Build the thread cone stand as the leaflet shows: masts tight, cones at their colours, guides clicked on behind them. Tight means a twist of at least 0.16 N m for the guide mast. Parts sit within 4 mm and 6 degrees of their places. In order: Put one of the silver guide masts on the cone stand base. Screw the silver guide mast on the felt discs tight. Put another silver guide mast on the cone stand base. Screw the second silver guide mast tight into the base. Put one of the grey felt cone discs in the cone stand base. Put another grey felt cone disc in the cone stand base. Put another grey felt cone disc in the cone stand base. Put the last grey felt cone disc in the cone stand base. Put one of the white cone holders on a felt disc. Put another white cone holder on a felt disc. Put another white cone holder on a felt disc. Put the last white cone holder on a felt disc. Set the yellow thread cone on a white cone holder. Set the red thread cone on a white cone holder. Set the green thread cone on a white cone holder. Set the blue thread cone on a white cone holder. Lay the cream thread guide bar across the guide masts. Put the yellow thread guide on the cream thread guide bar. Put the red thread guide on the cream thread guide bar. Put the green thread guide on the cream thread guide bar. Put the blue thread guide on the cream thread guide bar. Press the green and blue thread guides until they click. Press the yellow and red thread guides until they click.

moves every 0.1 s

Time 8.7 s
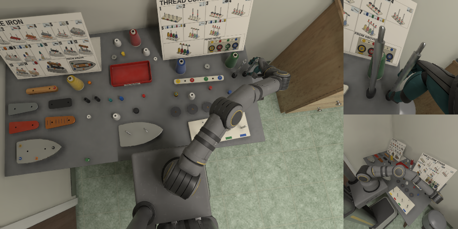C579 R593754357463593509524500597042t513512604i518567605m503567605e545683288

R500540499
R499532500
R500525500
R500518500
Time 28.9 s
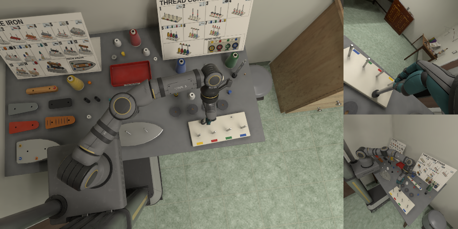C579 R539731295501600500501500400003t515533604i517546605m504551606e463687291

Rt497496500i500502500m500499499
R497499500500503501500t497496500i500503500m500500499
Rt498496500i500503500m500502499
Rt499496500i500504500m500503500
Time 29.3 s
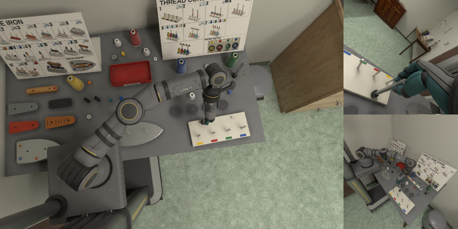C579 R538731294500600500492500400010t512528604i518549605m504552605e466687289

Rt500498500i500503500
Rt500499500i500503500
R500500500i500501500
Rt500499500i500501500e501496499
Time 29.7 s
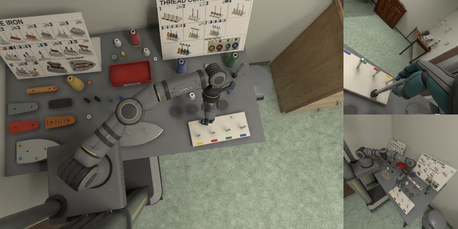C579 R538731294500600500492500400015t512526604i518553605m504554606e466687289

Rt501499500i500501500e501490497
Rt501499501e502485495
Re502484494
Re503484493
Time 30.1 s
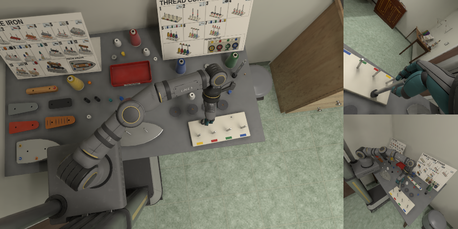C579 R538731294500600500492500400017t512525605i518554605m504554606e467684287

Re504485492
Re505486491
Ri500501501e506488490
Re506489489
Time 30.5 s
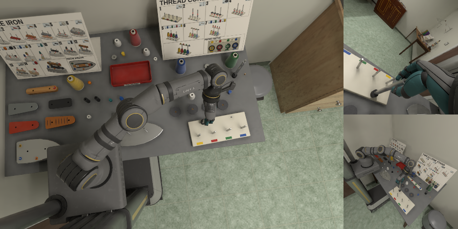C579 R538731294500600500492500400017t512525605i518554605m504554606e468679285

Re507490489
hold
hold
hold
